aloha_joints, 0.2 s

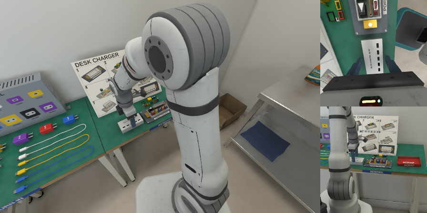R joints -31 16 120 0 44 -82, 427 224 843, 0 0 -100, -92 -40 0, 69. Torso joints 360. Camera 2 138 1390, 66 -11 -74, -16 -99 0
[-0.548, 0.272, 2.097, 0.000, 0.767, -1.430, 0.63, 0.360]

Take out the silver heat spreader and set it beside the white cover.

[-0.524, 0.246, 2.081, 0.001, 0.809, -1.454, 0.27, 0.360]
